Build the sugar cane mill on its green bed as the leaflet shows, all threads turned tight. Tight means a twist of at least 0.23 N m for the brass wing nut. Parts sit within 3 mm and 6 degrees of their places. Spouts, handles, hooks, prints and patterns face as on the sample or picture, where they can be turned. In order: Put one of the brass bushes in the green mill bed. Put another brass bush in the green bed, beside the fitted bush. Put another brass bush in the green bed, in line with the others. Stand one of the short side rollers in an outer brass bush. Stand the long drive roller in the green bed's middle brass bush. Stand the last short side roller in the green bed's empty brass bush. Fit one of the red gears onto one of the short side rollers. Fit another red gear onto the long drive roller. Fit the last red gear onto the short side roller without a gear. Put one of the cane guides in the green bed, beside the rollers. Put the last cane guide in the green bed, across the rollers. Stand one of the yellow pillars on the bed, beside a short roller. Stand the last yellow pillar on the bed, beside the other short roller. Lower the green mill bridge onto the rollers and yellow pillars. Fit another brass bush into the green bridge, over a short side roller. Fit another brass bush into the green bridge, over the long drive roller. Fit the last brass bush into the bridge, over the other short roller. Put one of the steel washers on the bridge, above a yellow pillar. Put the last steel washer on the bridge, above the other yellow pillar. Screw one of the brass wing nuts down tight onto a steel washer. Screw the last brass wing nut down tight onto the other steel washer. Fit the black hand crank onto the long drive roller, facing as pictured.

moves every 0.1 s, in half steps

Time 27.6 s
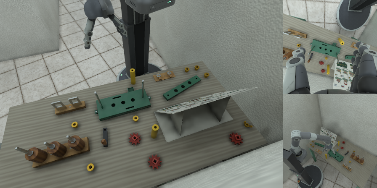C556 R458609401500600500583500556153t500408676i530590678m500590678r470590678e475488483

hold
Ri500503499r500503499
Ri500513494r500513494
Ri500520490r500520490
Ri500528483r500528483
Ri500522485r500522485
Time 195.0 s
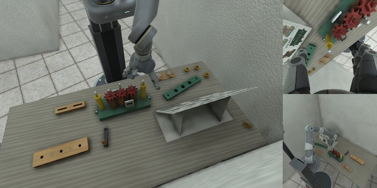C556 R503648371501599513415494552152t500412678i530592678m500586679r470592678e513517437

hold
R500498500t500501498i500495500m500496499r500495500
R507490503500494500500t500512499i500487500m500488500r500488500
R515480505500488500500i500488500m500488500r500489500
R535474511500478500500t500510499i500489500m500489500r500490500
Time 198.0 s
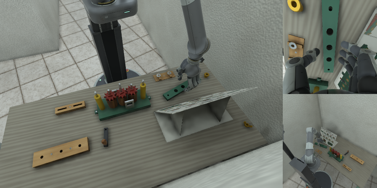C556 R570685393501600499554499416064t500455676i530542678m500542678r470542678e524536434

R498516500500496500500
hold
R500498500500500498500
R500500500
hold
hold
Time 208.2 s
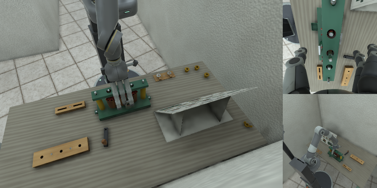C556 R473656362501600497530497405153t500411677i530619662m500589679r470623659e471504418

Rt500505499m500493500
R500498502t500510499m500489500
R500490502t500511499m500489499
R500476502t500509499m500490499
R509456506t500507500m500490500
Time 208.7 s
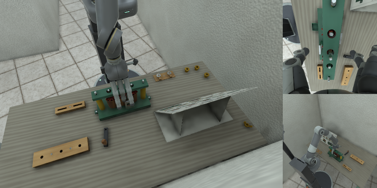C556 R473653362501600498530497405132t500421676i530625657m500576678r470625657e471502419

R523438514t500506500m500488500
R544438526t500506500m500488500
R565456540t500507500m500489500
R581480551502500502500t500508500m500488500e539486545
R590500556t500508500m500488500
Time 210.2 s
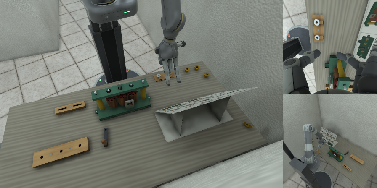C556 R536659401500600500531500405045t500460665i530625657m500529660r470625657e506506444

R586540554t500509493m500499500
R586540554t500504501m500498500
R586540552t500499504i500497502m500491497r500497503
R586542552t500498500i500499500m500500501r500500499
R584544553t500503498i500501499m500501500
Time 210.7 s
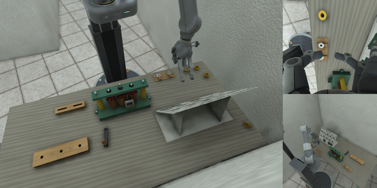C556 R561671416500600500531500405034t500467660i530622659m500523659r470624658e522518452

R584544553502500500500m500504502e550556539
R581544549t500503499r500503497
R577544548r500503497
R556540538m500501500r500503497
R533534522
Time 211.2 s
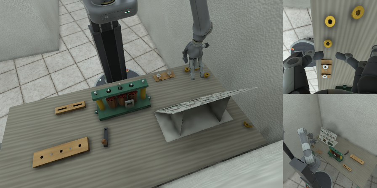C556 R581683430499600501530501405034t500470658i530625657m500527660r470619662e534534462

R514522507r500503497
R504508501r500506494
hold
Rr500507494
hold
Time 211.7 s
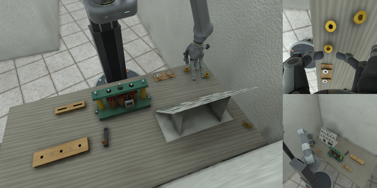C556 R583686431500600501531501405035t500470658i530625657m500528660r470619662e535537462

Rr500503497
Rr500503497
Rr500503497
hold
R498504500
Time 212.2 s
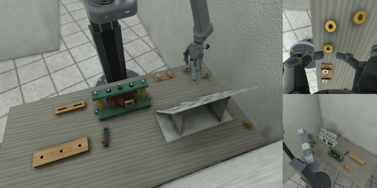C556 R583686431500600501531501405035t500470658i530625657m500528660r470622660e535537462

R497512505r500505496
R497522507
R499530504r500502498
R500530500
R500524500
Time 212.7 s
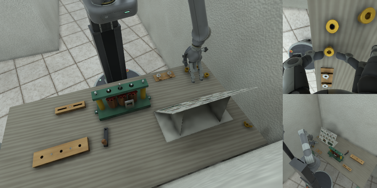C556 R583693432500600501531501405035t500470658i530625657m500528660r470625657e537541461

R500516500t500508500m500491500
R500508500t500512500m500488500
R500502500t500501500m500499499
Rt500499499i500497502m500499498r500497502
Rt500501497i500493506m500495496r500493506
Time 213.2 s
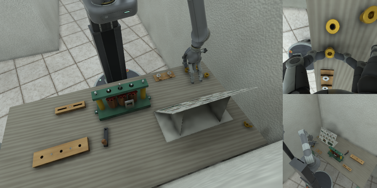C556 R583694432500600501531501405025t500474658i530623658m500522659r470623658e537543461

Rt500506497i500493506m500490496r500493506
Ri500492506r500492506
R500492500i500492506r500492506
R500476498t500507497i500492506r500492506
R497454496i500492505m500490496r500492505
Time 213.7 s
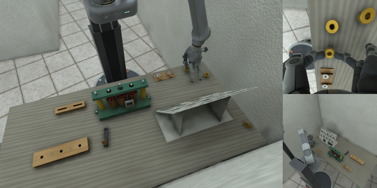C556 R583691431500600501531501405024t500475658i530611667m500522660r470611667e537541461

R491432496i500492505r500492505
R480414490i500492505r500492505
R463408479i500492505r500492505
R449412469i500492504r500492504
R437420461
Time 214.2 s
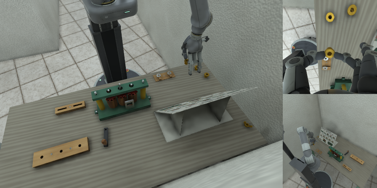C556 R574668426501600501531500405024t500475658i530599674m500522660r470599675e527522461

R426432453i500496502
R419444451i500496501r500497501
R414452448
R412460446
R410466444
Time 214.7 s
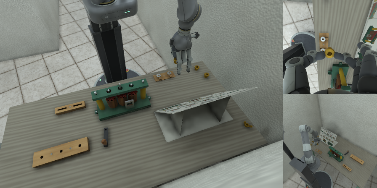C556 R553655414501600501531500405024t500475658i530594676m500521660r470595676e511506454

R410472444
R408474445
R408476445
R408478445
R408478445
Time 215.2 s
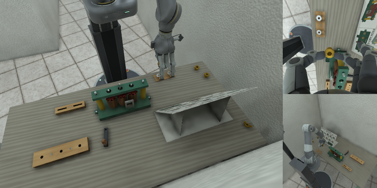C556 R525647397500600501531501405024t500475658i530594676m500521660r470595676e497498446

R410478444e459484479
R408478445
R410476444
R407478443
R407478443
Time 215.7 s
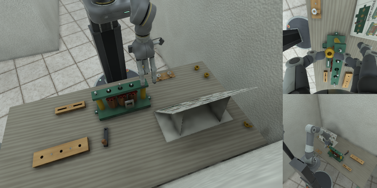C556 R500641381500600501531501405024t500475658i530594676m500521660r470595676e484494440

R408480445
R408480445
R407482443
R407488443
R408494445
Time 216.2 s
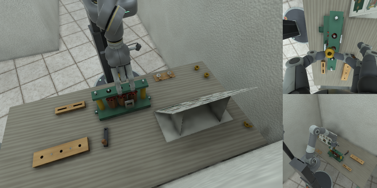C556 R477637367500600501531501405024t500475658i530594676m500521660r470595676e473494432

R412504448
R424518454498498502500
R447528468
R475530485
R493522495
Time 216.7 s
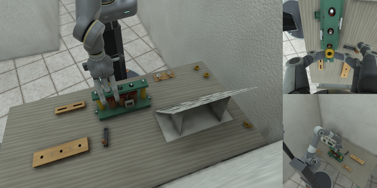C556 R459643357499600501531501405024t500475658i530594676m500521660r470595676e467499422

R500510500
hold
hold
hold
hold
R498508502500500498500t500510496i500503499m500484491r500502499
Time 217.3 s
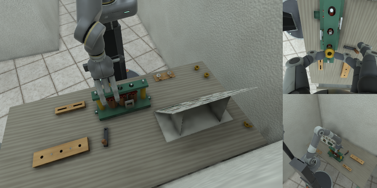C556 R459643357499600500531501405024t500475658i530594676m500521660r470595676e467500421

R498516502499500496500t500514494m500478487
R498518500i500501500r500501500
R500516500t500515493m500477487r500499501
R500516500500500498500
R500516500t500516491i500499501
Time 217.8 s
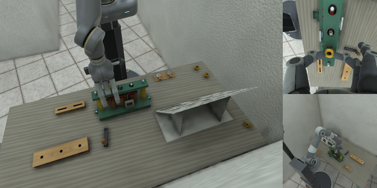C556 R459649357501600500531500405023t500474660i530596676m500520660r470595676e465502418

R500514500
R500514500
R500516500
R500524500e510514488
R500534500e511520482
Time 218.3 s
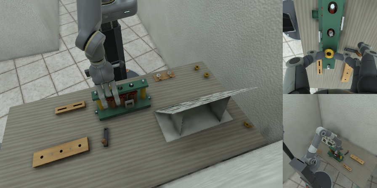C556 R459652357502600500531499405023t500474659i530595676m500521659r470595676e466504416

R500538500m500479490r500499500e504520479
R500538502e500520480
R500532502e499518484
R500524502e500514488
Re500510488
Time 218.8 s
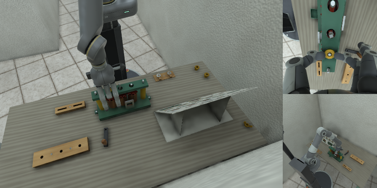C556 R459656357502600500531499405024t500475657i530595676m500522659r470594676e467506413

R500510500500500500500
R500496500
R500494502
R500494500
R500498500
R500500500m500477487
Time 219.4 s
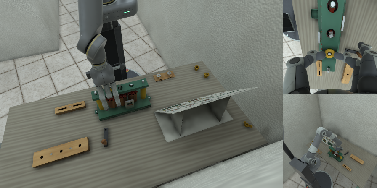C556 R459655357502600500531499405023t500475659i530595676m500521661r470594676e467505414

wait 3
Rt500508496m500488494
R500498500t500499500m500499500
R500486500t500498500m500501500
R502470500t500497500m500503500
R507452503t500496500m500505500
R518442509t500495500i500514492m500506500r500515492
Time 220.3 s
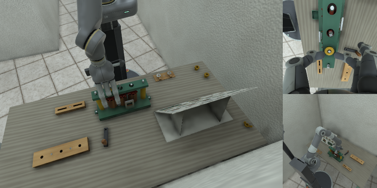C556 R460649357502600499531499405028t500473659i530595676m500524661r470594676e467502418

R542448518t500497499i500519489r500520489
R566462526i500520488m500502499r500520488
R584480532i500517488r500517488
R595496536i500511491r500512491
R597510538i500507494
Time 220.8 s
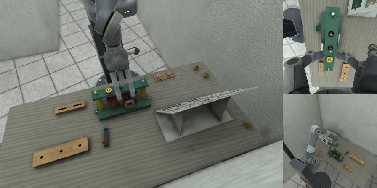C556 R475640363502600499531499405034t500470658i530619662m500527660r470619662e474496429

R595518538i500504497r500503497
R595522538r500501499
R595524538i500501499r500501499
R595526536500500500500r500504496
R595528536r500504497
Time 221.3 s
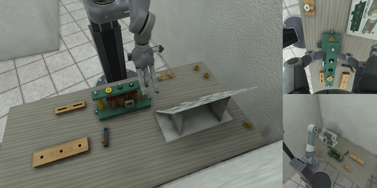C556 R505646375501600500531499405035t500470658i530624657m500527660r470622659e487499433

R593530537
R593530539500500500500r500502498
R593530539
R593530539
R593528537
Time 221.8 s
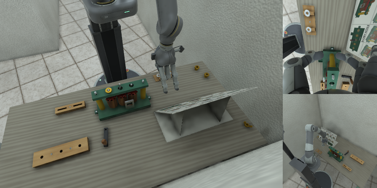C556 R531655386500600500531500405035t500470658i530625657m500527660r470625657e502506438

R593528537e556536526
R593530537
R593530537500500500500
R593528537
R593528537
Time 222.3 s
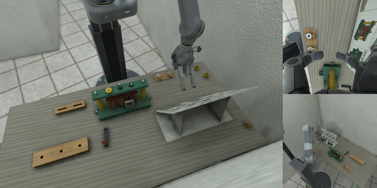C556 R557663396500600500531500405035t500470658i530625657m500527660r470625657e518517445

R593530537
R593530537
R595530536
R593530537
R591530537
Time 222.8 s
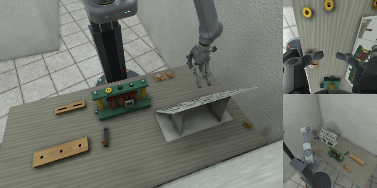C556 R583671406499600500531500405035t500470658i530625657m500527660r470625657e530532451

R593530537
R593532537
R591536537
R582536533
R571534527
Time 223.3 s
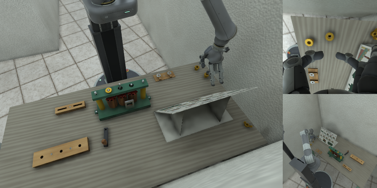C556 R608681416499600500531500405035t500470658i530625657m500527660r470625657e539553457

R546530517502500498500
R524524509
R508514500
hold
hold
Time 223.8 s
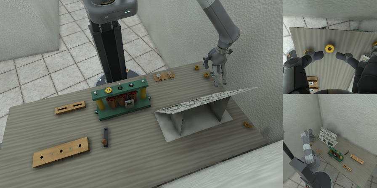C556 R615686419500600501531501405035t500470658i530625657m500527660r470625657e541563457

hold
hold
R502508500
R502516500
R502526498
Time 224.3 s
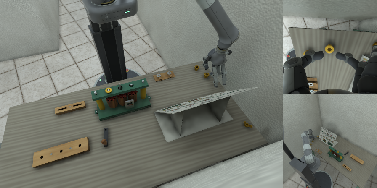C556 R615687419500600501531501405035t500470658i530625657m500527660r470625657e541565456

R502532498
R498528500
R500518500498500500500t500505500m500496500
R500510500t500512500m500488500
Rt500502500m500499500
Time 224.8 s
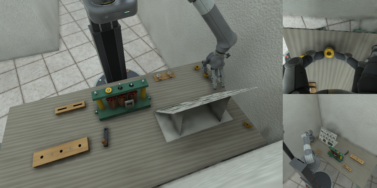C556 R615694419499600500531500405031t500472658i530625657m500525660r470625657e542570456

Rt500500499i500498502m500499499r500497502
Rt500501497i500493506m500496496r500493506
Rt500506497i500493506m500490496r500493506
R500500500t500502500i500502498m500498501r500503498
Ri500504497m500500501r500504497
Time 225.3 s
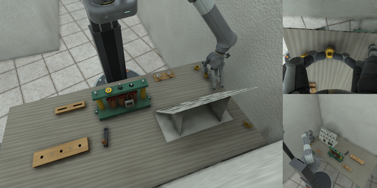C556 R615694419500600500531500405016t500477656i530620661m500517657r470620661e542570456

Rt500502500i500499501m500498500r500499501
Rt500503500i500492506m500496499r500495505
Rt500504499i500493506m500495498r500492506
Rt500504499i500492506m500495498r500493506
Rt500505499i500492506m500495498r500494505
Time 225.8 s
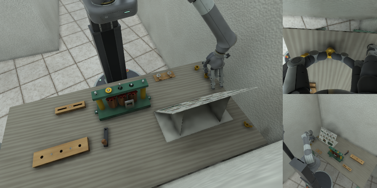C556 R615694419500600500531500405010t500481656i530616665m500513657r470614666e542570456

Rm500495499r500497502
Rt500503499i500494504r500497502
Rt500499500i500501499m500502501r500503498
R500498500t500491502i500510492m500512503r500510492
R500490500t500487503i500513491m500518504r500516487
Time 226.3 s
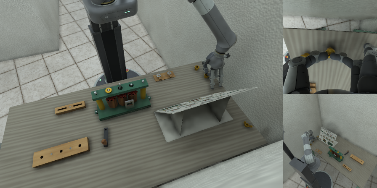C556 R615694419500600500531500405007t500482656i530611668m500513657r470612668e542570456

R498480500t500488503i500513489
R498472500
R500470500i500505496
R500474500t500498500r500503497
R500480500r500503497
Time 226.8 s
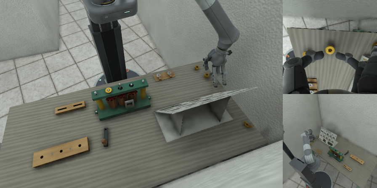C556 R615687419500600500531500405034t500470658i530625656m500527660r470620661e541564457

R498488500
Rr500503497
hold
Rr500503497
Rr500507494
hold
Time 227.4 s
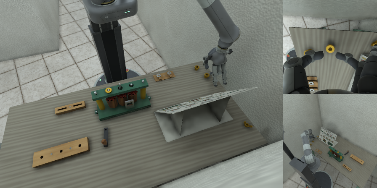C556 R615686419500600500531500405034t500470658i530625657m500527660r470618663e541563457

Rr500508493
Rr500503497
R500502500
R501508496
R501516494502502500500
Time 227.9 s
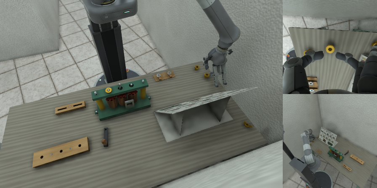C556 R615687418500600500531500405034t500470658i530625657m500527660r470625657e541564457

R499526494
R499532496
R500528500
R498520500t500505499m500496500
R500510500t500513499m500488500
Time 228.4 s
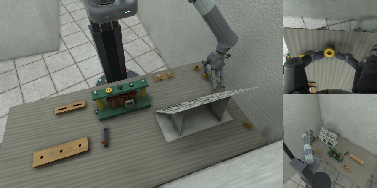C556 R615693418499600501530501405034t500470658i530625657m500527660r470625657e542571455

R500504500t500502499i500499501m500497499r500499501
R500502500t500502499i500496503m500496498r500494505
Rt500503497i500492507m500493495r500493506
Ri500492506r500492506
Rt500506498i500492506m500492497r500492506
